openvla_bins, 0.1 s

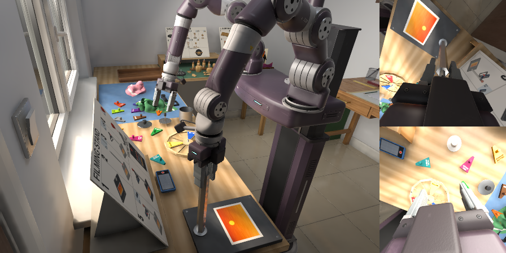R -129 -96 1167, -25 94 22, -77 -33 55, 82. L 42 143 687, -4 88 48, -71 31 -63, 36. Base. Camera 688, 4 -88 -48

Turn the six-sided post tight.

128 128 128 128 128 128 221 128 128 128 129 97 110 98 128 128 128
